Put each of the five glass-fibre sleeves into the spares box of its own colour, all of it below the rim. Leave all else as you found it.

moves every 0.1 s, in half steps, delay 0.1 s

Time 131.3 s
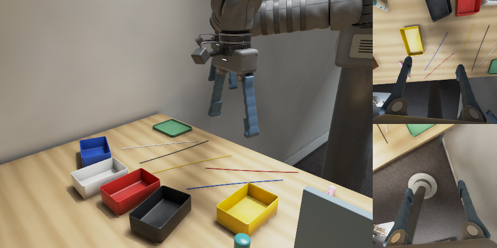C523 R534577518500600500454500589124e586517584 L524568399500600500454500589124e535519481

hold
Le498484504
Le497456507
Le498428510
Le499412508
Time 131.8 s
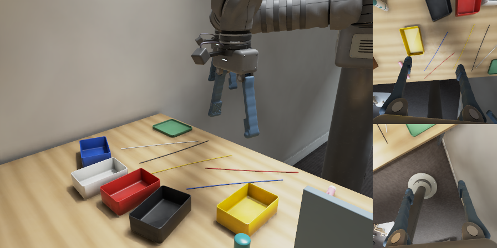C523 R534577518500600500454500589124e586517584 L524568399500600500454500589124e535517481

Le501404507
Le504402502
Le508398497
L502502501498498499460e509408493
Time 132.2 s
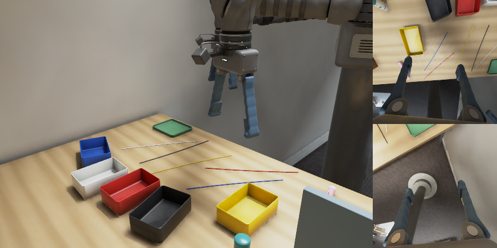C523 R534577518500600500454500589124e586517584 L524568399500600500454500589124e535497482

L506508507498492499460e509440499
L513518512498482499460
L520530521500470500460
L526540526500460500463
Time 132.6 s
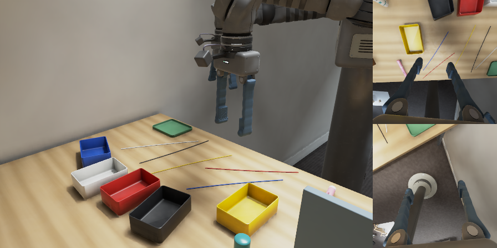C523 R534577518500600500454500589124e586517584 L525570401500600500449500586061e536490482

L529546529500454500500
L531548530500452500500
L530548532500452500500
L530548532500452500500
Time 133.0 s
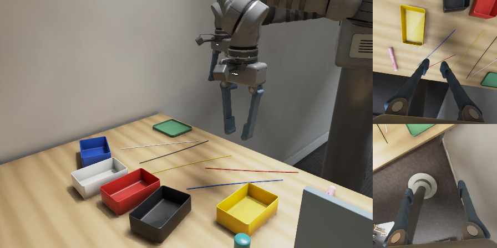C523 R534577518500600500454500589124e586517584 L531579406500600500426500568032e538492487

L530548532500452500500
L533548531500452500500
L533548531500452500500e509498515
L533548531500454500500
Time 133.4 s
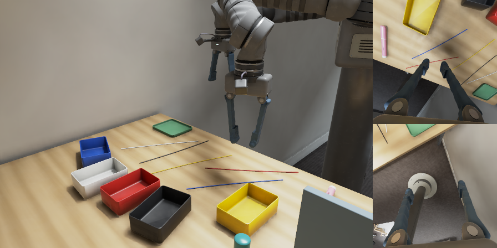C523 R534577518500600500454500589124e586517584 L536587411500600500411500545032e540494490

L530546532500454500500
L529544529500456500500
L524538525500462500500
L518528518500470500500
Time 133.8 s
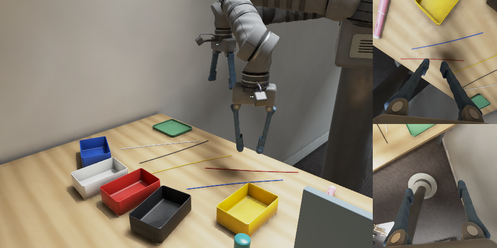C523 R534577518500600500454500589124e586517584 L541594416500600500402500521032e541494492

L513516512
hold
hold
hold
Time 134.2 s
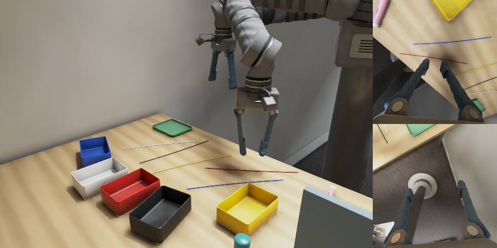C523 R534577518500600500454500589124e586517584 L542596418500600500401500513032e541495493

L501524503501498498500
L501546503503496499500
L501564503e486530481
L501564503e486530481
L502556501500498500500e491528485
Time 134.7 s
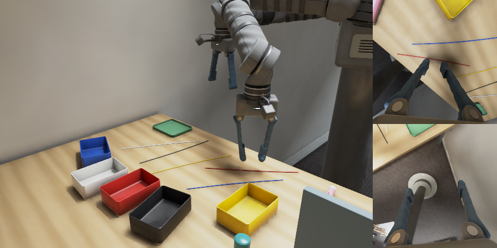C523 R534577518500600500454500589124e586517584 L542602418501600501401500512032e540498492

L500546500
L500534500
L500524500
L500524500
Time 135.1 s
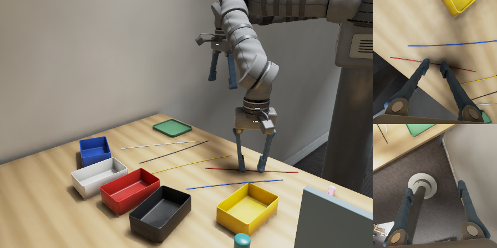C523 R534577518500600500454500589124e586517584 L542609418501600501401500511032e539502490

L500522500500500500490
L500524500500500500490
L500524500500500500490
hold
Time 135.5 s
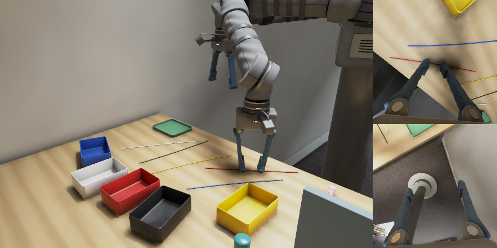C523 R534577518500600500454500589124e586517584 L542609418500600500401500511031e539502490

L500522500
L502520501501500498490
L502520501501500498490
L502518501501500498490
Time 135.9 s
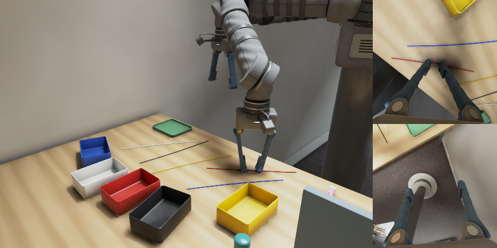C523 R534577518500600500454500589124e586517584 L542610418500600500401500511022e539502490

hold
L502516501501500498491
L502510501500500500493
L501498503500500500495
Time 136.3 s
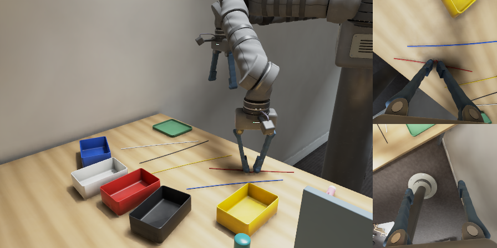C523 R534577518500600500454500589124e586517584 L542610418500600500401500511003e539503490

L499482502
L499458502
L500434500
L500414500
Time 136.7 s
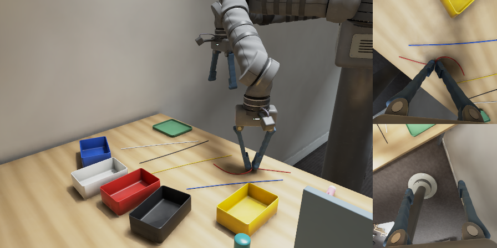C523 R534577518500600500454500589124e586517584 L542605418500600500401500511001e540498491

L500406500
L500410500
L501424498
L500452500
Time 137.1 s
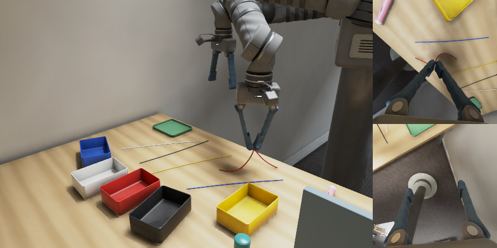C523 R534577518500600500454500589124e586517584 L542591418500600500401500511001e542490493

L500476500
hold
hold
hold
hold
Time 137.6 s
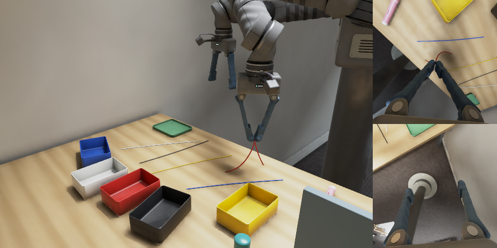C523 R534577518500600500454500589124e586517584 L542587418500600500401500511001e543486494

hold
L493488497501502498500
L481474492500506500500
L466456488500510500500
L452444485500514500500
L432436477500518500500
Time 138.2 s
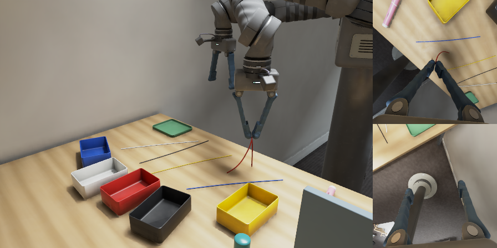C523 R534577518500600500454500589124e586517584 L539582417500600500401500515001e544482493

L415436470500522500500
L400444466500524500500
L390456462500524500500
L381472458500522500500
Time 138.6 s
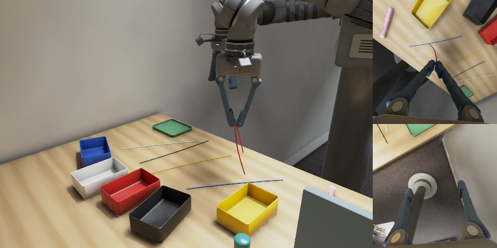C523 R534577518500600500454500589124e586517584 L525572412501600500404501527001e542478487

L374484455500522500500
L369492456499522502500
L367494455499522502500
L367496457499522502500
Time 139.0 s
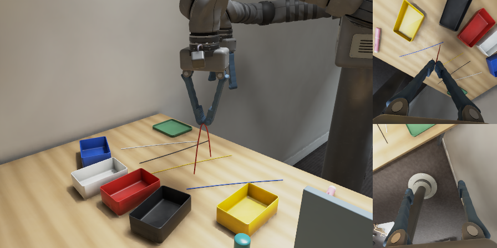C523 R534577518500600500454500589124e586517584 L504569405501600500408501539001e536481475

L367496455499522502500
L367496457501522503500
L371496456501522503500
L382498461500520504500
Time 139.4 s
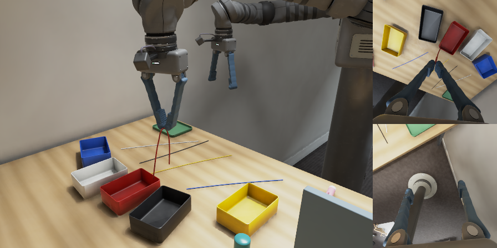C523 R534577518500600500454500589124e586517584 L485568398502600500413502549001e532484463

L398498465500516504500
L420500474500512504500
L441498480501510503500
L464500488
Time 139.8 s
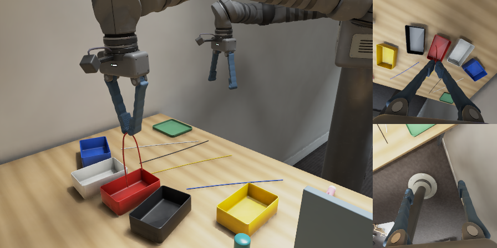C523 R534577518500600500454500589124e586517584 L468568392502600500418501557001e529490445

hold
hold
hold
L500500500499500502500
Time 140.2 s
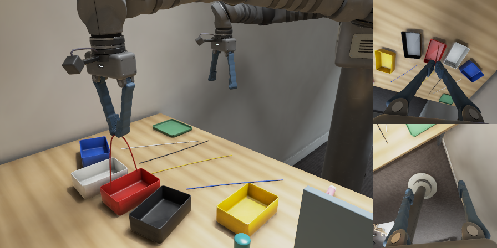C523 R534577518500600500454500589124e586517584 L463568390501600500420501560001e529493439

hold
hold
hold
hold
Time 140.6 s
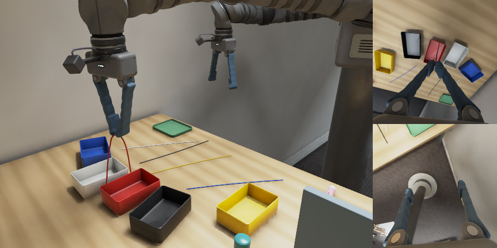C523 R534577518500600500454500589124e586517584 L463568390501600500420500560001e529493439

hold
hold
L498506499
L494530498
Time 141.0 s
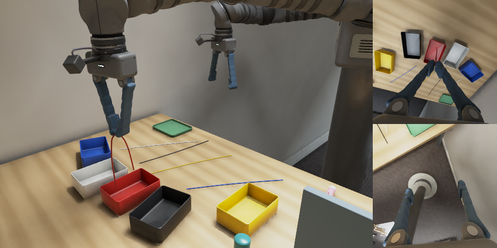C523 R534577518500600500454500589124e586517584 L463568390501600500420500560001e529493439

L490556494
L479570483499500502500
L469568475
L470564473
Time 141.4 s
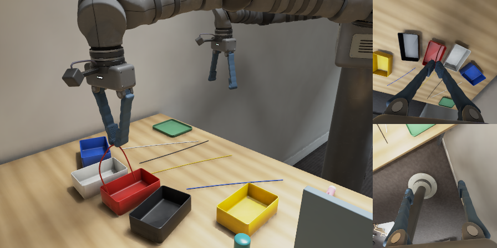C523 R534577518500600500454500589124e586517584 L461576388500600500420501560001e529501434

L477564478
L494574493
L511586511
L527594528e488520573
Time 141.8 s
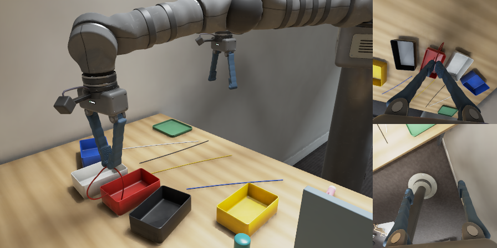C523 R534577518500600500454500589124e586517584 L458586385500600499420501560001e531509424

L541592538
L551582544
L556570549
L549552544
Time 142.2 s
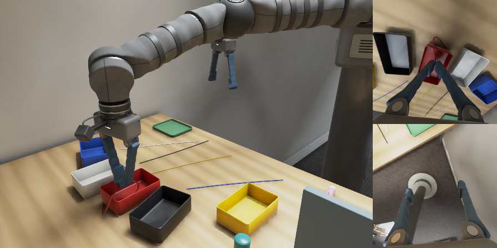C523 R534577518500600500454500589124e586517584 L463601391500600500420500560001e529512438

L538534535501500498519
L524518521
hold
hold
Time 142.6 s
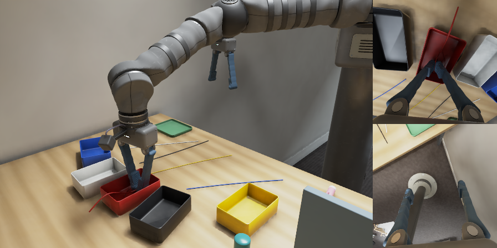C523 R534577518500600500454500589124e586517584 L470608397499600500420499560001e528513449

hold
hold
hold
hold
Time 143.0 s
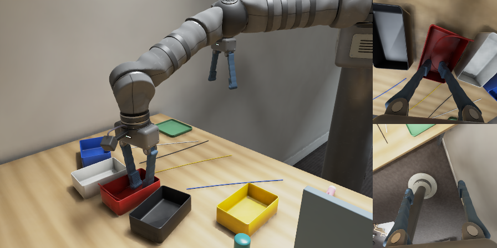C523 R534577518500600500454500589124e586517584 L471608397500600500420500560020e528513450

hold
L500484500
L499466502
L500444504500498500500
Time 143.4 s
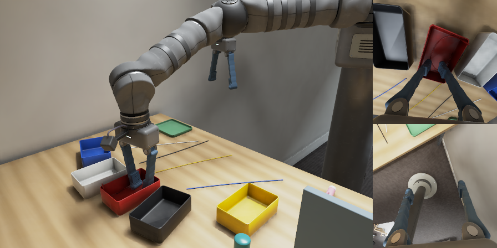C523 R534577518500600500454500589124e586517584 L471608397500600500420500560020e528513450

L501432507500496500512
L506424513498490499500
L510422523498482499500
L515434536500474500500e508442549
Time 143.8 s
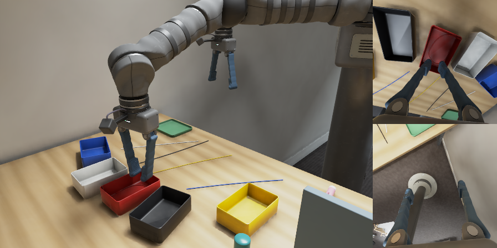C523 R534577518500600500454500589124e586517584 L471596399500600500418500557020e528504455

L522450548500466500500e510448554
L526472558501460498500
L529488566501454498500
L530498570501452498500
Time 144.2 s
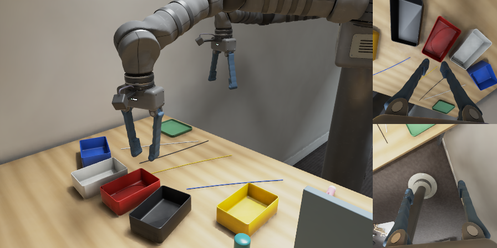C523 R534577518500600500454500589124e586517584 L474588405499600500410499543032e530497462

L530500570500450500500
L530500570501450498500
L532500571501450498500
L532500571501450498500
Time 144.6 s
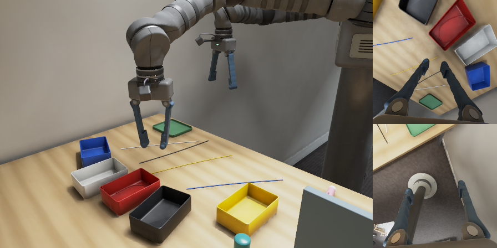C523 R534577518500600500454500589124e586517584 L479588418499600500401499512032e534494477

L531500573500450500500
L531504573500450500500
L530510570501450498500
L530520570501450498500e528494553
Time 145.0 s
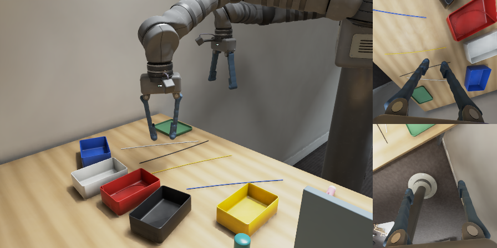C523 R534577518500600500454500589124e586517584 L484588431499600500401499483032e539492488

L530526568501450498500e527498550
L528532563500454500500e527504545
L525534555500460500500e523508539
L519532544500470500500e515506526
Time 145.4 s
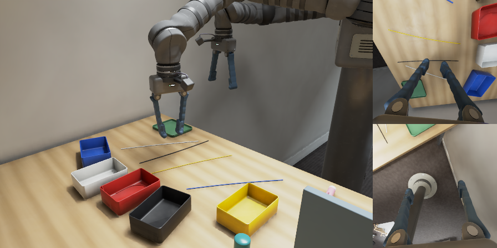C523 R534577518500600500454500589124e586517584 L489592440500600500409500459032e542492494

L515526532501478498500e509500515
L508516518e504498506
Le502498501
L501502503500498500500
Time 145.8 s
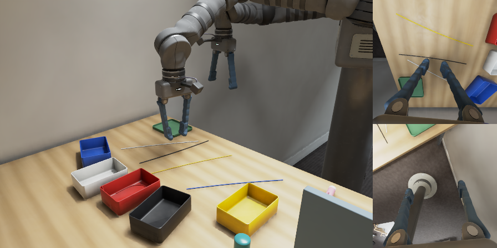C523 R534577518500600500454500589124e586517584 L491597447500600500416500446032e545492498

hold
hold
L499522502e494502493
L500542504e490508487
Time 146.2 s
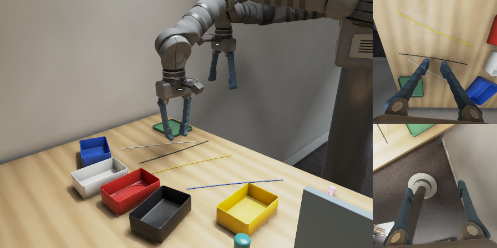C523 R534577518500600500454500589124e586517584 L491597447500600500416500445032e544492498

L500560504e487518484
L501564503e485520483
L502558501e485518483
L500546500e487514484
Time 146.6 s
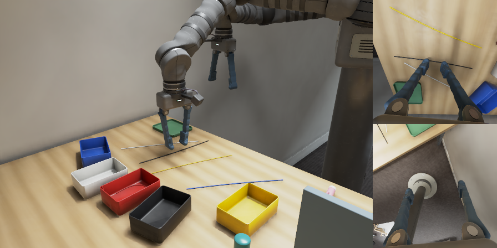C523 R534577518500600500454500589124e586517584 L492607448500600500416500445032e542495495

L500532500499498502500e492510488
L500522500
L500524500
L500524500500500500490
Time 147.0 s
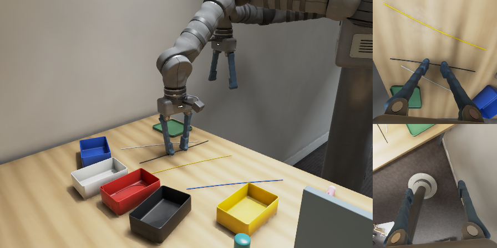C523 R534577518500600500454500589124e586517584 L491609448500600500416499445032e541495493

L500524500501500498490
L500526500501500498490
L500524500
hold
L502522501500500500490
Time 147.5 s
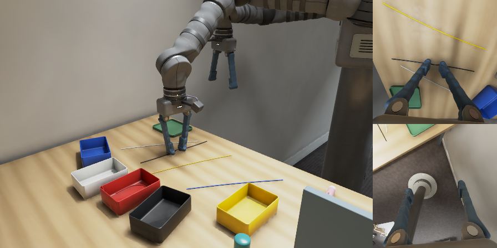C523 R534577518500600500454500589124e586517584 L491610447500600500416500445023e541496493

L504520502500500500490
L504520502500500500490
L504518502501500498490
L504516502501500498493
